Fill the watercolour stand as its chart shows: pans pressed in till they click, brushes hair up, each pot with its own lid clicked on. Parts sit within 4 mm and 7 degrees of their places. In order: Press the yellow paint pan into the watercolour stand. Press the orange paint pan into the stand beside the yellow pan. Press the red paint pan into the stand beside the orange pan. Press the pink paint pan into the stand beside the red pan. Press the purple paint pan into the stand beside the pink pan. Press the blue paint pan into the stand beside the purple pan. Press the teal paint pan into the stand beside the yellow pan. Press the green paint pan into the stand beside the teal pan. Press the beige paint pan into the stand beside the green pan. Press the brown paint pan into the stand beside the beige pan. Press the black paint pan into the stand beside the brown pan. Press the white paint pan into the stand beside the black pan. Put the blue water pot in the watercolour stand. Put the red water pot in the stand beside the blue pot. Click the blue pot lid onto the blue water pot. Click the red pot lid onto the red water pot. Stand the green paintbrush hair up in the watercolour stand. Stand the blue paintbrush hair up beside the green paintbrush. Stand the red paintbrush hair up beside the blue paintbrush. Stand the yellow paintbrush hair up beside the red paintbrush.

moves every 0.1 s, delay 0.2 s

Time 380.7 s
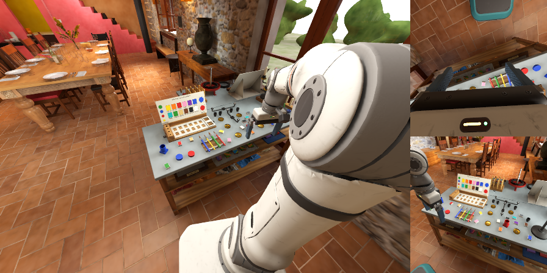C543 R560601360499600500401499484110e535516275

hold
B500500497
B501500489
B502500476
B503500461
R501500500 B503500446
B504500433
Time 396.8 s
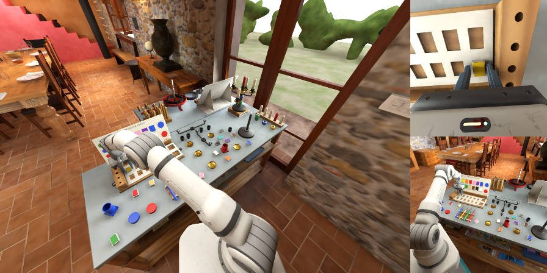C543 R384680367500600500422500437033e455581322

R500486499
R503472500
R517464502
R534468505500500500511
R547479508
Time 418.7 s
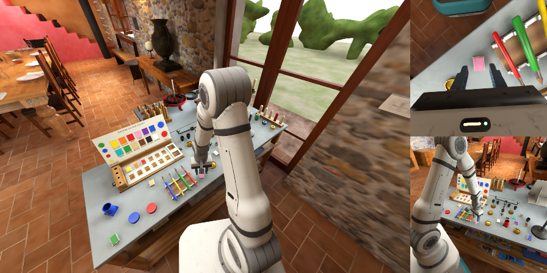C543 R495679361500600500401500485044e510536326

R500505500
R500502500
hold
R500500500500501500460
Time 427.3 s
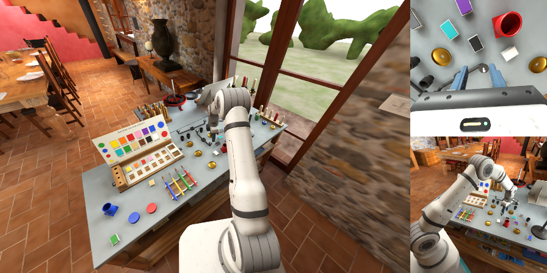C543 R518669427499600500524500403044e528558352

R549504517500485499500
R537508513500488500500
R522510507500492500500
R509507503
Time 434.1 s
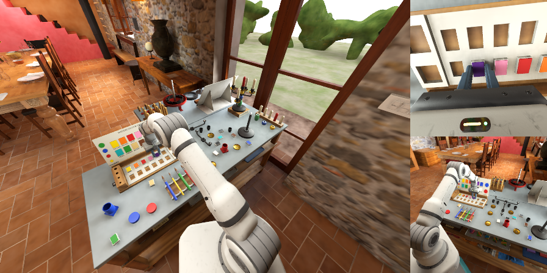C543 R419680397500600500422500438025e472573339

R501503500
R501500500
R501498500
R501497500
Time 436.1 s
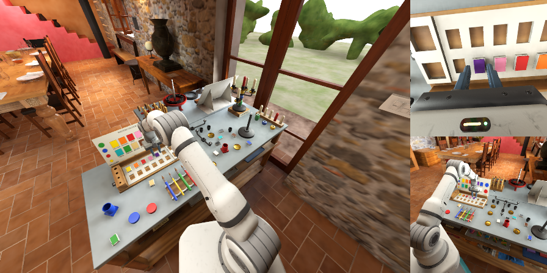C543 R421673396501600500422500438033e477567337

R555494510500501500500
R555499511
R556500511500501500500
R556500511500502500500
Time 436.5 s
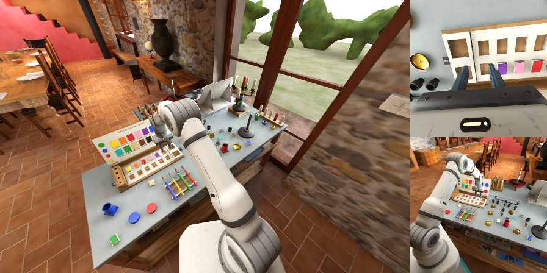C543 R442668401500600500421500439044e488557338

R555500511
R555500511500501499500
R555500510500501499500
R555500510
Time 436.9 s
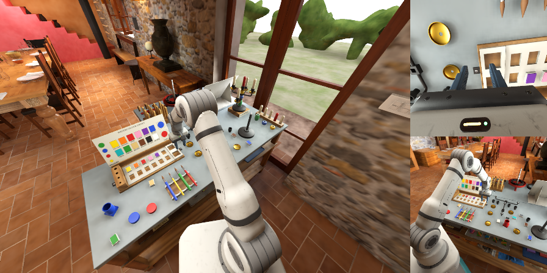C543 R464668406500600500420500441044e500553340

R555500511500501500500
R555501511
R555500511500502499500
R555500511
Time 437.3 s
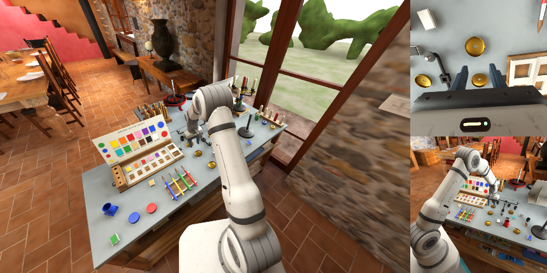C543 R487669410500600500419500442044e512550343

R556500511
R556500511500501500500
R555500511
R555500511500501500500
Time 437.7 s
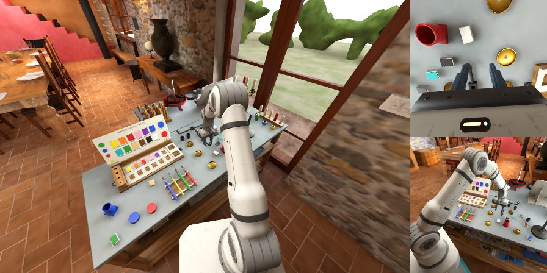C543 R510669415500600500418500443044e523550345

R555501511500501500500
R555501511500502499500
R555501510
R555500511
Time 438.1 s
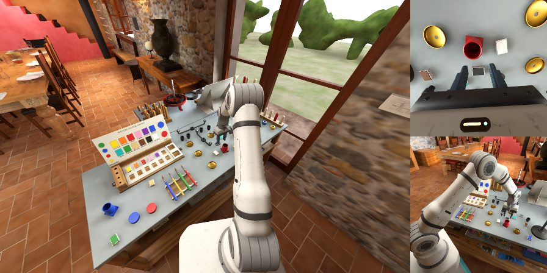C543 R532669420500600500417499444044e535553348

R556500511500501500500
R555500511
R555500511500502500500
R555502511
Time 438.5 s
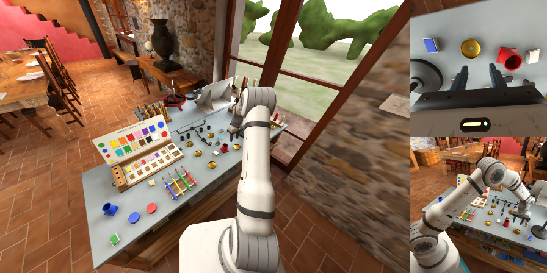C543 R555669425500600500416500446044e547557350

R552505510
R539508507
R523510504501501499500
R509507502
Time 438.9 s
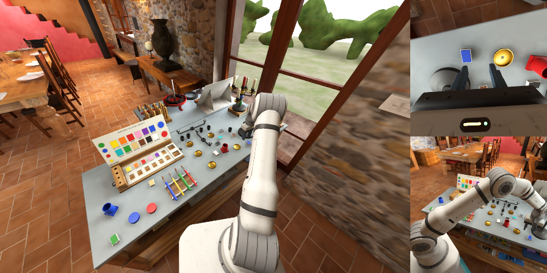C543 R577671430499600500415499447044e557565353

hold
R500500500500500500500
hold
R500501500
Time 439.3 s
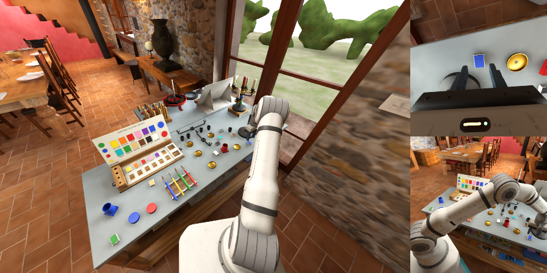C543 R581673431500600500415500448044e559566354

R500506500
R500512500
R500520499500499500500
R499523499
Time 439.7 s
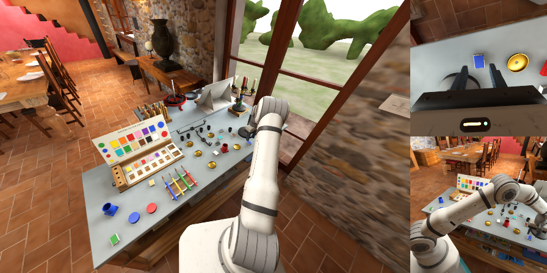C543 R581676431500600500415500448044e559568354

R499519499
R499513499
hold
R500502500
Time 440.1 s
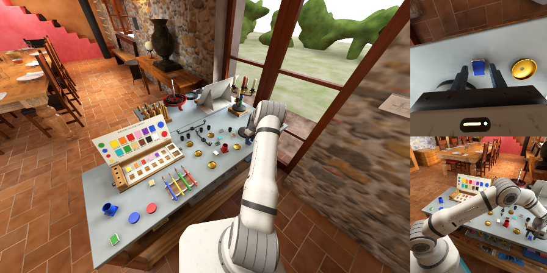C543 R580683430500600500415500447044e559571356

hold
R500500500500500500460
R500499500500500500460
R500499500500500500460
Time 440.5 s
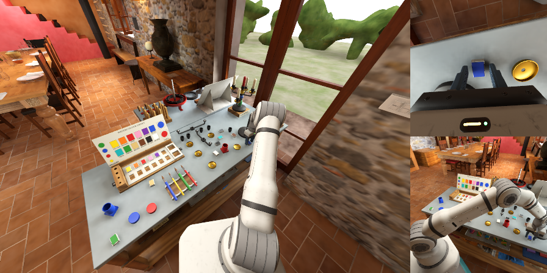C543 R580684430500600500415500447042e559572357

R500500500500500500467
hold
hold
hold
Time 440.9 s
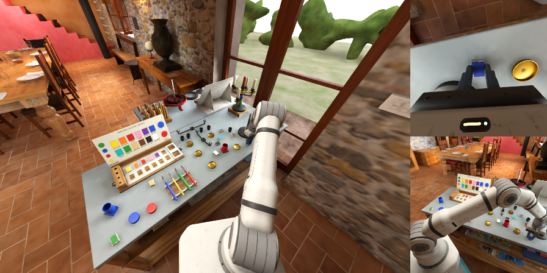C543 R580684430500600500415500447025e559572357

hold
R500487499
R499472499
R493457499
R483454497500499500500
R469459495
R458469492499499500500
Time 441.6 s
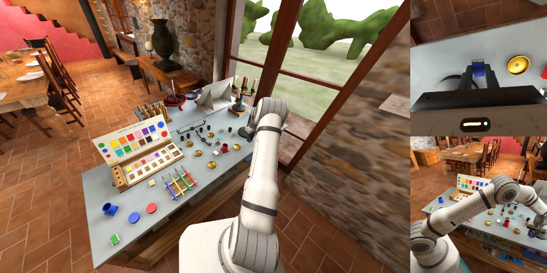C543 R578672430500600501415500447025e556563352

R450481492499499500500
R446489492500499500500
R445496491500499500500
R445499490500499501500
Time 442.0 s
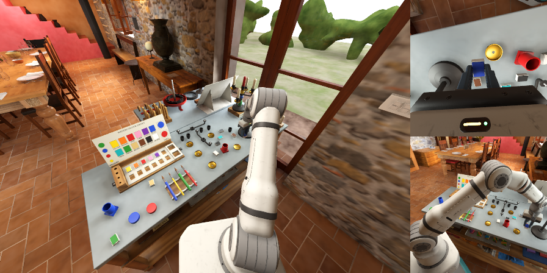C543 R561660427501600500416500446025e546553347

R445502491500498501500
R445504491
R445504491
R445504491500499500500
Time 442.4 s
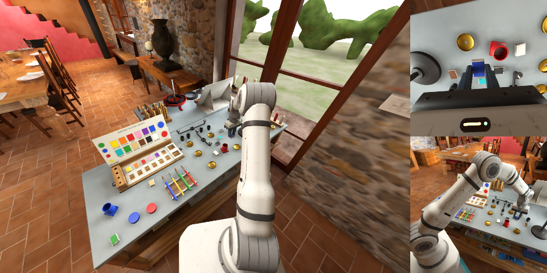C543 R538660423500600500417500444025e535549345

R445504491
R445505491500499501500
R445504491500499501500
R445504491500498501500
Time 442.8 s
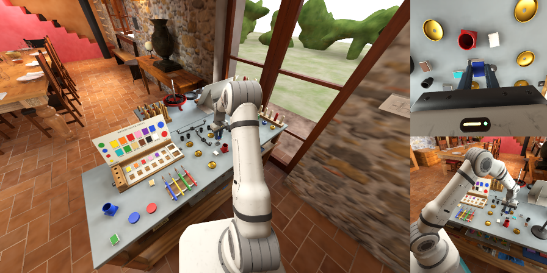C543 R516662419501600500418501443025e524548344

R445504491
R445505491500499500500
R445505491500499500500
R444504491
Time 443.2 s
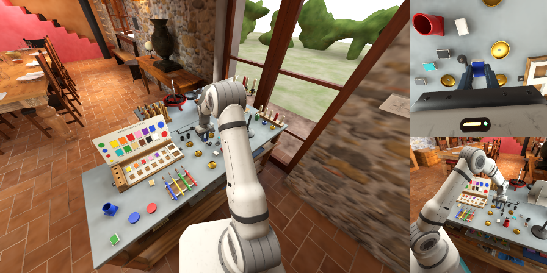C543 R493664415500600500419500441025e512550343

R445504491500499501500
R445504491500498501500
R446504491
R445504491500499500500
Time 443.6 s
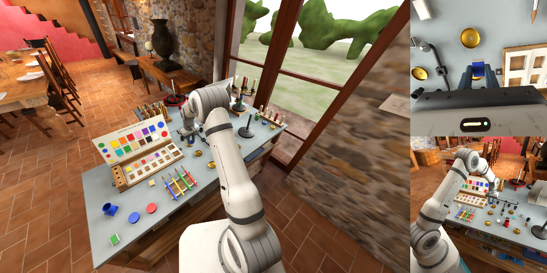C543 R470666411500600500420500440025e501554341

R445504491500499500500
R445505491
R445506492500499501500
R448508492
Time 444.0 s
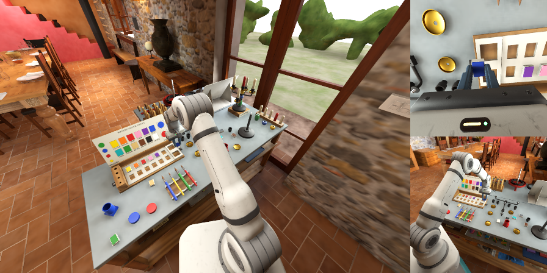C543 R448668407501600500421500439025e489560340

R462511493500499500500
R478512496
R491508499
R497502500
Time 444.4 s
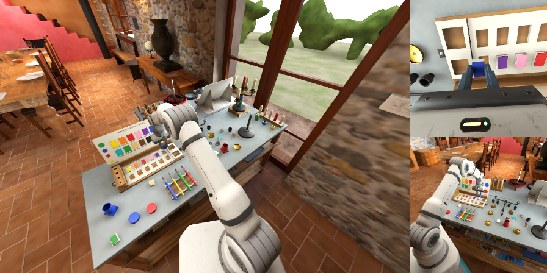C543 R430672403501600500422500438025e480568340

hold
hold
hold
hold
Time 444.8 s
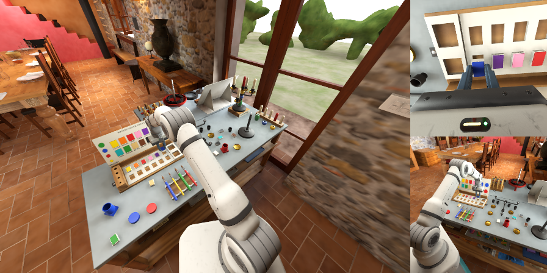C543 R428673403500600500422500438025e479569340

R501506500
R500511500
R500514500500499500500
R500512500
R500512499
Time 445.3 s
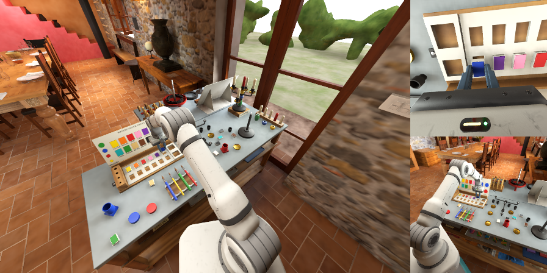C543 R428676403501600500422500438025e478571341

R500512499
R500514500
R500514500
R500514500
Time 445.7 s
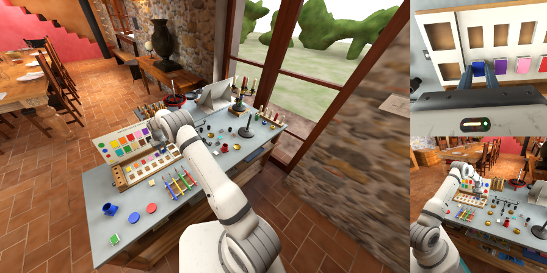C543 R428680403500600500422500437025e478573342

R500514500500500500500
R500509500
R500503500
R500500500
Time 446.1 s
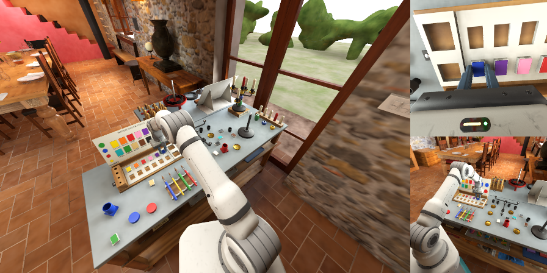C543 R427680404500600501422500437025e477573342

R500498500
R500497500
hold
hold
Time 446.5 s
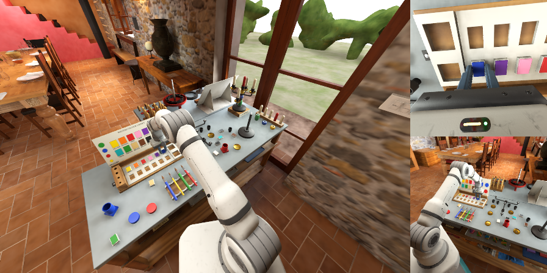C543 R428680403500600500422500437025e478572341

R500497500500500500510
R500497500500500500508
hold
hold
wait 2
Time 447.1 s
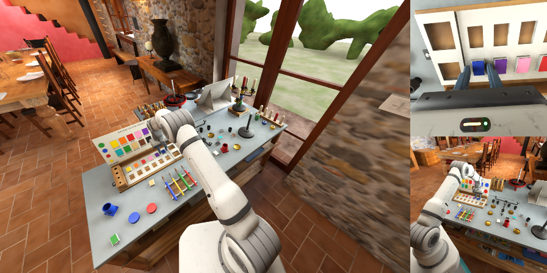C543 R428679403500600500422500437033e478572341

hold
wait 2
R502488500500502500500
R505476502500505500500
R517471507500510500500
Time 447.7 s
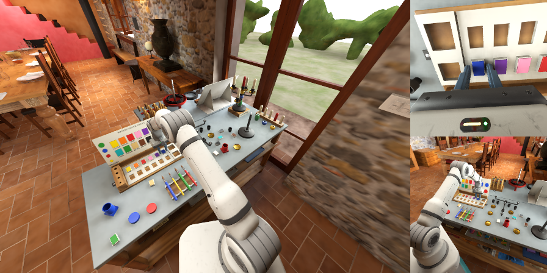C543 R428678403500600500422500438033e479571341

R530477511500515500511
R540486515500518500500
R543493517500519500500
R544499517500519500500
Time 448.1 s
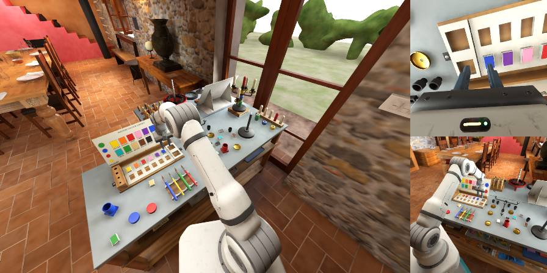C543 R439669407500600500411500454043e485564341

R544500517500519500500
R544500517500519500500
R544501517500519500500
R544502517500519500500
